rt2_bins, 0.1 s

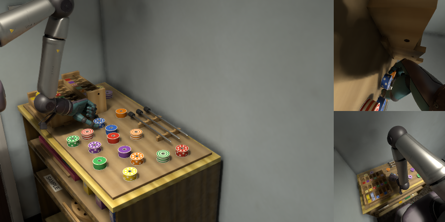R 488 19 28, 65 -50 -57, 57 82 -7, 32, tips 15 14 124, 15 79 126, 6 44 74, -10 40 66, -22 39 59. Base. Camera -114 -1224 784, 54 70 -46, 79 -61 0

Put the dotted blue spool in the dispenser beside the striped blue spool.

0 128 128 128 128 128 128 184 128 130 128 128 127 128 128 128 128 128 128 128 128 128 128 128 128 128
